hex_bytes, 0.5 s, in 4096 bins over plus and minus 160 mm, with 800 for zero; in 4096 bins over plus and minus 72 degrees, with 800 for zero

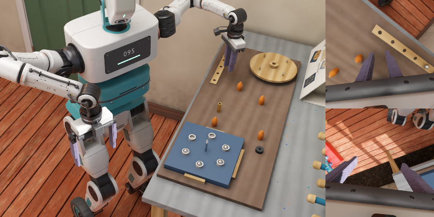R -187 1132 982, 0 100 0, 79 0 61, 128. L 347 1214 1592, 0 100 -1, -37 1 93, 32. Base. Camera 1312, 3 68 73, 100 -4 0

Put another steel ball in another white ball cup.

80080080080080080000050DD5C846800800800BF6800800800
